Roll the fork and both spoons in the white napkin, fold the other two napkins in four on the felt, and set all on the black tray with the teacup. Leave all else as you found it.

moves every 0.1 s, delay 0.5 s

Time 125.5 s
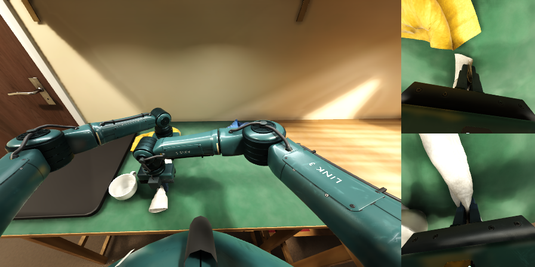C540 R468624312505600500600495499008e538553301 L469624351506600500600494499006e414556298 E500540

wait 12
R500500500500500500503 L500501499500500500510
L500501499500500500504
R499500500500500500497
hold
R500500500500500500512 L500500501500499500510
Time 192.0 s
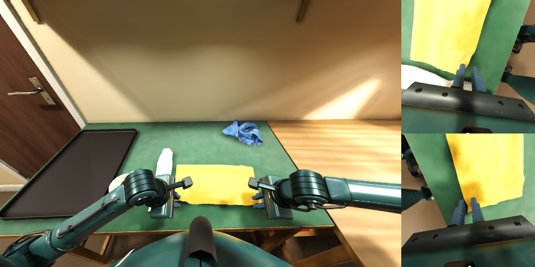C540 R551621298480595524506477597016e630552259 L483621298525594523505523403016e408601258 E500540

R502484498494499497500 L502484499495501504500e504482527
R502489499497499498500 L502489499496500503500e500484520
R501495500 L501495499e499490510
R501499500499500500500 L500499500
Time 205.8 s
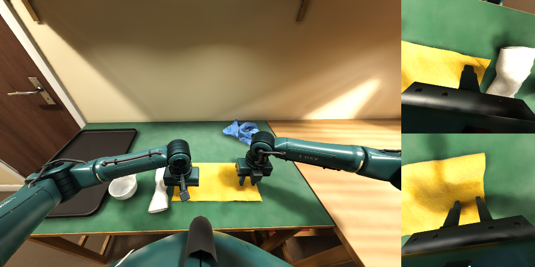C540 R549625318500600500600500500036e613557282 L488625308501600500400501501000e415576290 E500540

L489502494
L489502494
L490502494
L492502495
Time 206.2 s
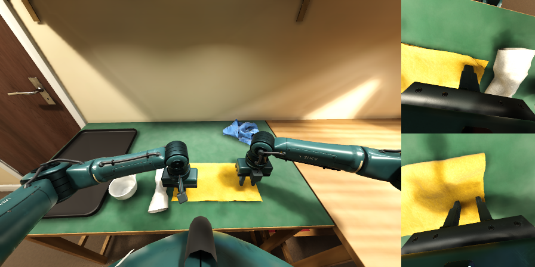C540 R549625318500600500600500500036e613557282 L486625307502600500400502501000e412576289 E500540

L494502497
hold
hold
hold
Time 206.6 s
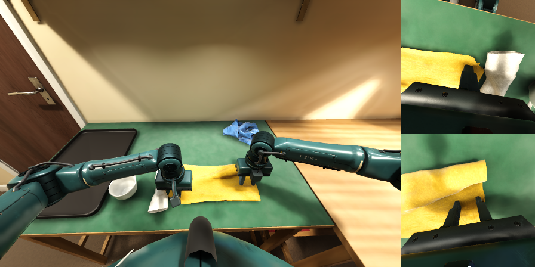C540 R549625318500600500600500500036e613557282 L482625305502600500400502501000e408575287 E500540

R501500500 L498500500
R501498500 L498498500
R500496500 L498494500
R500494500 L499490500
R500494500 L499488500
R500496501 L498487500500500500510
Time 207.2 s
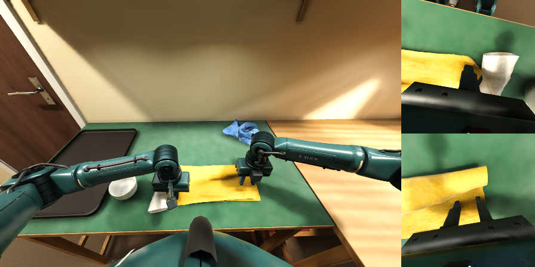C540 R549625318500600500600500500036e613557282 L481625304502600500400502501000e407575286 E500540

R500498501 L495485501500500499508
R501499501 L490482502500500499509
R503500501 L483479503500500498500
R504500501500500501500 L477476504500500497509
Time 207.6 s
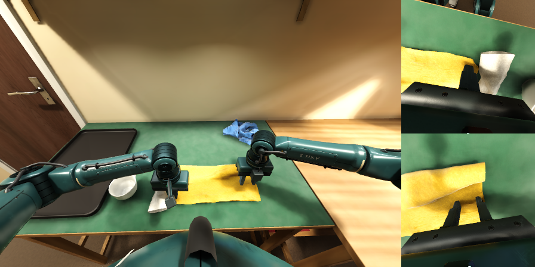C540 R549623318500600500600500500036e613556281 L480622304501600500400501501000e406574287 E500540

R504501501 L471474505499500497500
R505501501500500502500 L467472506499500497506
R505501501 L464471507500500496500
R505500501500500501500 L463471507500500495505
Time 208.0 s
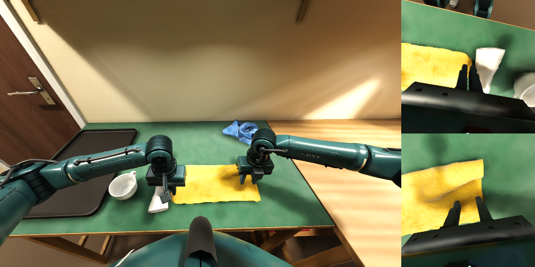C540 R549623318500600500600500500036e614556281 L477615304503600500400503501012e402570285 E500540

R505500502500500501500 L463472507500500496500
R505500502500500502500 L465474507499500496506
R505501501 L470478506499500497500
R504501501500500501506 L474482505500500497506
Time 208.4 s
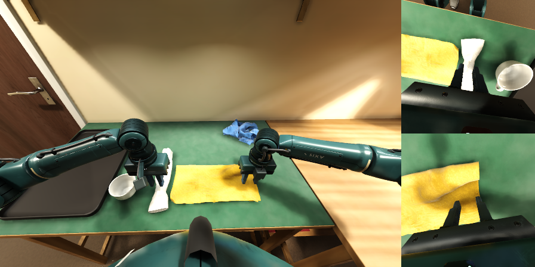C540 R551623319498600500600502500036e616556279 L463603307508600500400508501023e389562277 E500540

R503500501 L482487503
L488492502500500499500
L494497501
L498499501
